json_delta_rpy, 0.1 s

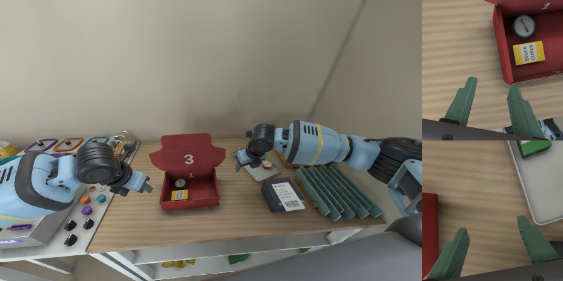R 489 -243 979, 28 4 -96, 15 -99 0, 61. L 435 160 1020, 30 -16 -94, -47 -88 0, 40. Base. Camera 105 -17 1449, 78 -15 -61, -19 -98 0

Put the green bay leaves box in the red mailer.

{"right": {"position": {"x": 21.9, "y": -15.8, "z": -4.8}, "rotation": {"roll": 0.1, "pitch": -0.5, "yaw": 1.5}}}
